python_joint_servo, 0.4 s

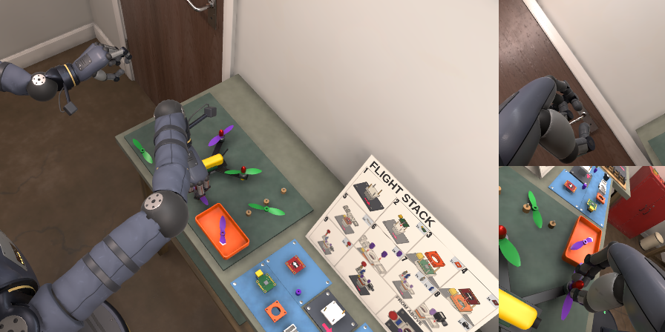R joints 103 0 -114 63 99 -109 156, 572 -69 64, 0 1 -100, -16 -99 -1, 8, tips 15 35 125, 24 58 126, 6 58 126, -10 42 56, -22 42 51. L joints 103 75 -110 126 -11 -44 102, 600 271 209, 81 -10 -58, -58 7 -81, 10, tips 18 -29 106, 18 -65 108, 6 -44 74, -10 -40 66, -21 -39 60. Torso joints 611. Camera 176 -637 1246, 39 38 -84, 76 -64 6
right.servo_j([1.802, 0.004, -1.990, 1.100, 1.721, -1.907, 2.717])
right.gripper.move(0.008)
right.move_thumb(0.015, 0.035, 0.125)
right.move_index(0.024, 0.058, 0.126)
right.move_middle(0.006, 0.058, 0.126)
right.move_ring(-0.010, 0.042, 0.056)
right.move_little(-0.022, 0.042, 0.051)
left.servo_j([1.805, 1.304, -1.916, 2.199, -0.191, -0.774, 1.789])
left.gripper.move(0.010)
left.move_thumb(0.018, -0.029, 0.106)
left.move_index(0.018, -0.065, 0.108)
left.move_middle(0.006, -0.044, 0.074)
left.move_ring(-0.010, -0.040, 0.066)
left.move_little(-0.021, -0.039, 0.060)
torso.move(0.611)

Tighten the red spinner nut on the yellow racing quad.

right.servo_j([1.909, 0.167, -2.023, 1.541, 1.430, -1.613, 2.273])
right.gripper.move(0.017)
right.move_thumb(0.015, 0.030, 0.125)
right.move_index(0.024, 0.062, 0.125)
right.move_middle(0.006, 0.064, 0.125)
right.move_ring(-0.010, 0.041, 0.060)
right.move_little(-0.021, 0.040, 0.056)
left.servo_j([1.805, 1.305, -1.916, 2.200, -0.192, -0.774, 1.789])
left.move_thumb(0.017, -0.028, 0.106)
left.move_little(-0.021, -0.039, 0.059)
